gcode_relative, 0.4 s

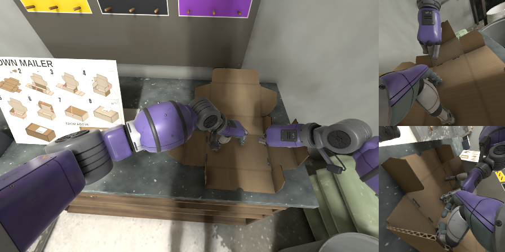R 444 -294 51, 51 -21 -83, 16 98 -14, 4, tips 16 32 106, 19 59 107, 7 43 66, -10 41 58. L 447 -154 17, 0 0 -100, -25 97 0, 83, tips 15 1 125, 21 -98 127, 5 -97 125, -12 -99 122. Base. Head -2 54. Camera 145 -1 558, 58 -2 -81, -3 -100 0

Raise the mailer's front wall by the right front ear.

T1 G91 G1 X-82.0 Y4.8 Z14.5 A1.0 B6.5 C-3.9 S12.9
T1 M100 (thumb) 1.1 -8.0 0.2
T1 M100 (index) -1.2 8.8 1.0
T1 M100 (middle) 0.0 0.6 4.4
T1 M100 (ring) 0.0 -1.4 4.5
T2 G91 G1 X0.0 Y0.0 Z0.0 A0.0 B0.0 C0.0 S67.9
